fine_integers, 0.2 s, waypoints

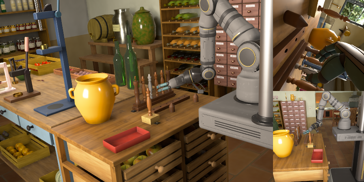R 502 11 88, 90 0 -43, 7 99 14, 46, tips 12 10 104, 18 68 105, 3 68 105. Base. Camera -444 978 506, 73 -62 -30, -66 -74 -10
50161,1121,8796,1546,20159,938,4550,1221,998,10444,1807,6805,10550,319,6812,10548,0,0,0

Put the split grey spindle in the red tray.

50400,1414,9113,-1336,18809,992,4605,1227,1007,10446,1804,6822,10551,325,6769,10543,31,9,5
